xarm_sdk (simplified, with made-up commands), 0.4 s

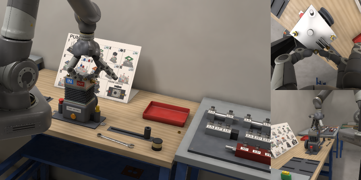R 392 211 992, 0 -1 -100, 99 -10 0, 18, tips 0 -22 158, 30 122 159, 0 19 160, -30 124 157. Base. Camera -183 -1186 1596, 47 79 -39, 88 -47 9
arm.set_servo_cartesian([391.5, 211.3, 992.4, -180.0, 0.5, 84.1])
arm.set_gripper_position(101)
arm.move_thumb(0.0, -22.2, 157.7)
arm.move_index(30.3, 122.2, 159.3)
arm.move_middle(0.0, 19.3, 159.6)
arm.move_ring(-30.3, 124.2, 157.3)
base.move(0.0, 0.0, 0.0)

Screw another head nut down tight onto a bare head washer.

arm.set_servo_cartesian([391.6, 211.4, 991.5, -180.0, 0.5, 84.0])
arm.set_gripper_position(48)
arm.move_thumb(0.0, -16.8, 157.6)
arm.move_index(30.3, 125.2, 157.3)
arm.move_middle(0.0, 15.4, 159.6)
arm.move_ring(-30.3, 124.0, 158.0)
